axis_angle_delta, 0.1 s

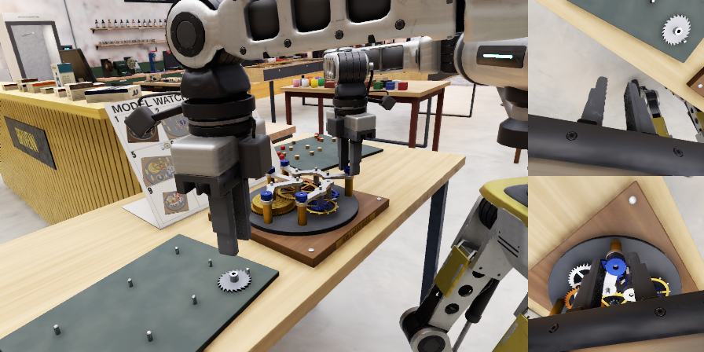R 328 -113 98, 0 0 -100, -37 93 0, 30. L 548 265 167, 0 0 -100, -40 -92 0, 22. Base. Camera 506 600 363, 1 -93 -36, -100 1 -7

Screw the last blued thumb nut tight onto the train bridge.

right position: 0.0 0.0 0.0; rotation: 0.00 0.00 1.00 27.5; gripper: 2.9
left position: 0.0 0.0 0.0; rotation: 0.62 0.70 0.35 0.1
base: 0.0 0.0 0.0
